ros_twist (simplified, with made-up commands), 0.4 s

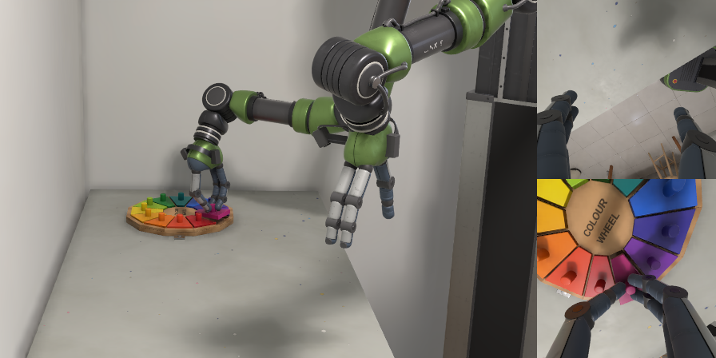R 197 -616 50, -5 13 -99, -98 17 7, 3, tips 0 -9 145, 12 11 147, -12 12 147. L 682 29 276, 0 0 -100, -100 0 0, 126, tips 0 75 145, 12 -74 147, -12 -74 147. Base. Camera 1763 577 680, -80 -53 -28, -56 83 3

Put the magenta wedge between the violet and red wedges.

right_twist: {linear: {x: 0.001, y: -0.004, z: -0.017}, angular: {x: -0.14, y: -0.02, z: 0.00}}
right_gripper: {position: 0.000}
right_thumb: {thumb_x: 0.000, thumb_y: 0.000, thumb_z: 0.000}
right_index: {index_x: 0.000, index_y: 0.000, index_z: 0.000}
right_middle: {middle_x: 0.000, middle_y: 0.000, middle_z: 0.000}
left_twist: {linear: {x: 0.000, y: 0.000, z: 0.000}, angular: {x: 0.00, y: 0.00, z: 0.00}}
left_gripper: {position: 0.126}
left_thumb: {thumb_x: 0.000, thumb_y: 0.000, thumb_z: 0.000}
left_index: {index_x: 0.000, index_y: 0.000, index_z: 0.000}
left_middle: {middle_x: 0.000, middle_y: 0.000, middle_z: 0.000}
cmd_vel: {linear: {x: 0.000, y: 0.000}, angular: {z: 0.000}}
